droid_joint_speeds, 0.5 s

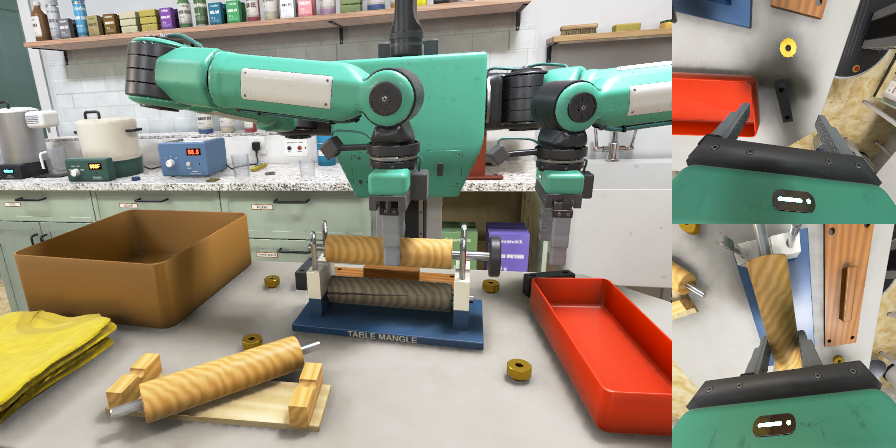R joints 103 19 -100 101 -79 82 -4, 528 -4 110, -2 0 -100, -99 10 2, 40. L joints 97 59 -97 133 -88 87 158, 420 233 83, -1 0 -100, -99 10 1, 97. Torso joints 607. Base. Camera 1138 32 334, -94 -18 -29, -17 98 -5

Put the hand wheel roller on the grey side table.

[0.16, -0.05, 0.10, -0.21, 0.20, 0.15, -0.05, 0.74, 0.00, 0.00, 0.00, -0.01, 0.00, 0.00, 0.00, 0.11, 0.000, 0.000, 0.000, 0.000]
